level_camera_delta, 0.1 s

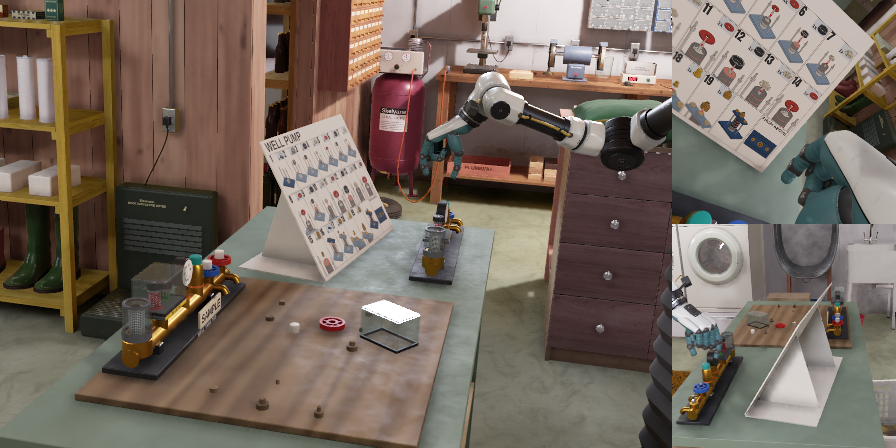R 264 435 1968, 1 100 0, -92 1 39, 34, tips 16 13 124, 15 80 126, 7 44 74, -10 40 66, -22 39 60. Base. Camera 1482, 1 28 96, 100 -4 0

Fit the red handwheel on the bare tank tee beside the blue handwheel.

R501500500500500500499t500500500i500500500m500500499r500500500l500500500 B502501508
